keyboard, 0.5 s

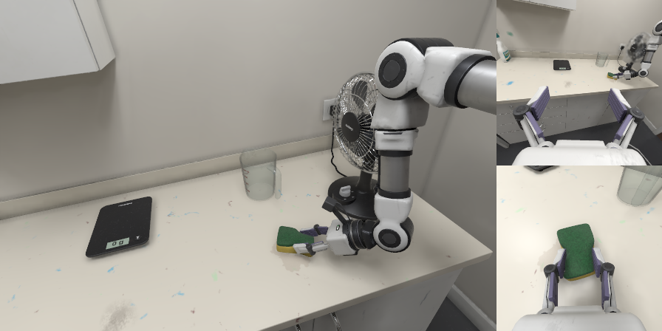R 102 536 457, -75 53 39, 46 0 89, 44. L -282 224 -127, 0 16 99, 100 -9 1, 96. Camera 562, -4 54 84, 100 8 0

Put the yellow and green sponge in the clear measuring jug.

R> a32 s58 x1 L> a1 s1
